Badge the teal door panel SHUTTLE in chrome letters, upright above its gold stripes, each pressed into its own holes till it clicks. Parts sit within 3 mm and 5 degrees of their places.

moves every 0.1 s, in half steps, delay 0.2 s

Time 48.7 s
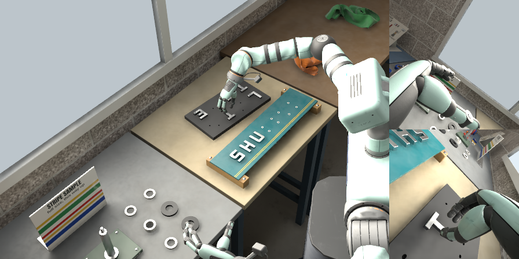C545 R509806577500600500425500433020t512523605i518556605m504556605e595746586 L491728396495516599600503504081t513510603i518411604m503411605e571762322

R502520498
R502518500
R502516500t500504500i500497500m500497500
R502510498t500506500i500495500m500495500
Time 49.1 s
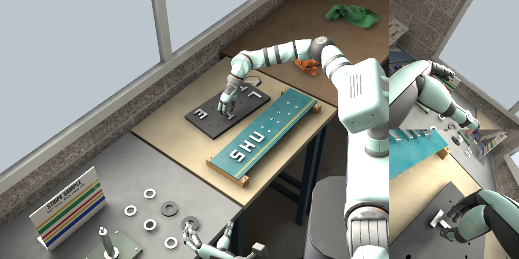C545 R509811577500600500425500433020t512523605i518556605m504556605e594748586 L491728396495516599600503504081t513510603i518411604m503411605e571762322

R502504498i500495500m500495500
Rt500504499i500498500m500499500
R502498500t501509498i500495499m500497499
Rt500502499i500499499m500499499
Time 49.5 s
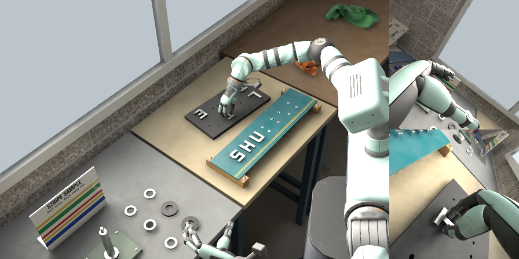C545 R509813577500600500425500433010t512528605i518551605m504551605e594750586 L491728396495516599600503504081t513510603i518411604m503411605e571762322

Rt501507498i499495498m500497499
Rt501512495i499492497m500496498
Rt502515494i499490497m500495498
hold
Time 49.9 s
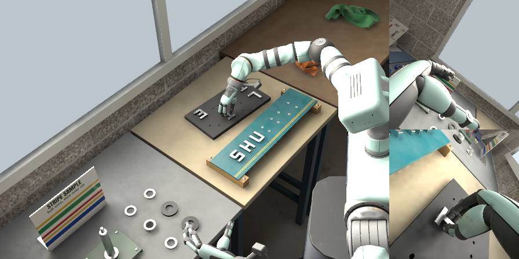C545 R509813577500600500425500433007t513531604i518550605m504550605e594750586 L491728396495516599600503504081t513510603i518411604m503411605e571762322

Rt501513495
hold
hold
R502492498
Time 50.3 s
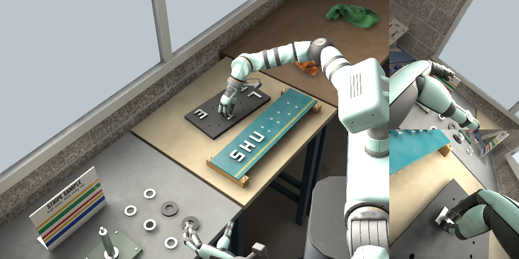C545 R509813577500600500425500433005t513532604i517550605m503550605e594750586 L491728396495516599600503504081t513510603i518411604m503411605e571762322

R502484498
R502472500
R502464500
R505460497500494500500
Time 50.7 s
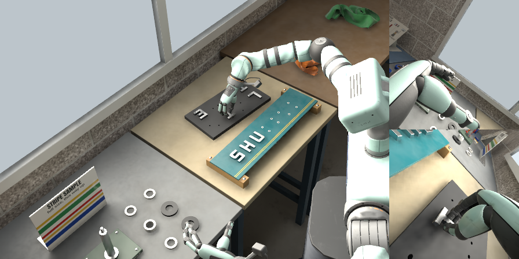C545 R509811577500600500425500433005t513532604i517549605m503550605e594749586 L491728396495516599600503504081t513510603i518411604m503411605e571762322

R507460493500484500500
R514464490500464500500
R521470485500446500500
R528480478500430500500
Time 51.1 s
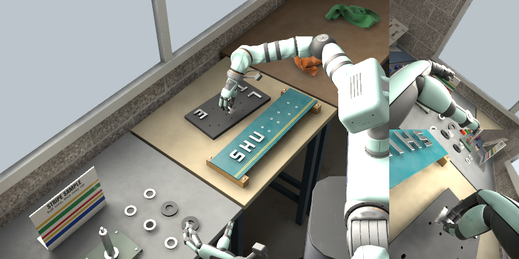C545 R510803576500600500432500427005t513532604i517549605m503550605e595746586 L491728396495516599600503504081t513510603i518411604m503411605e571762322

R532490477500418500500
R533494475500414500500
R533496473500412500500
R535498473500412498500
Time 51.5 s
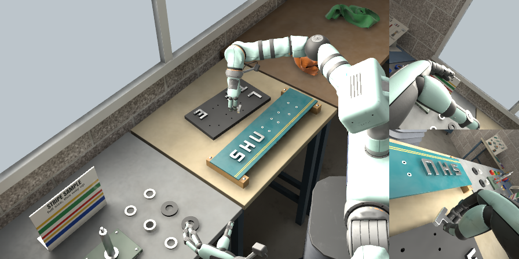C545 R516800572500600500481500402005t513532604i517549605m503550605e589745585 L491728396495516599600503504081t513510603i518411604m503411605e571762322

R535498473500412498500
R535498475500412498500
R535498475500412498500
R535498473500412500500
